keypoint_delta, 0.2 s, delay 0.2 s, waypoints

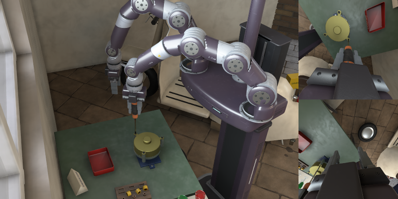R -161 1043 1369, 0 100 0, 12 0 99, 60. L -59 1002 1150, 0 100 0, -98 0 19, 30. Base. Camera 1246, 0 63 77, 100 0 0

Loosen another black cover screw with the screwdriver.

R500499500501500500499501500 L497502502521500464483500536 B500500501
